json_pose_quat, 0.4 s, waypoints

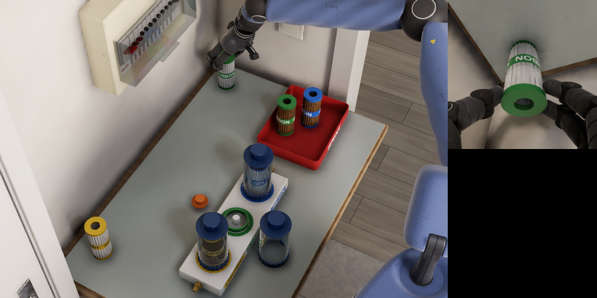R 1053 -213 982, 43 4 -90, -7 100 1, 46, tips 0 -34 176, 15 35 178, -15 34 178. Camera -287 648 2472, 54 -34 -77, -55 -84 -1
{"arm": {"position": [1.053, -0.213, 0.982], "rotation": [0.220, -0.033, 0.975, 0.014], "gripper": 0.046, "thumb": [0.000, -0.034, 0.176], "index": [0.015, 0.035, 0.178], "middle": [-0.015, 0.034, 0.178]}}

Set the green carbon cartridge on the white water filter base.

{"arm": {"position": [1.036, -0.187, 1.012], "gripper": 0.030, "thumb": [0.000, -0.005, 0.166], "index": [0.015, 0.010, 0.171], "middle": [-0.015, 0.010, 0.171]}}
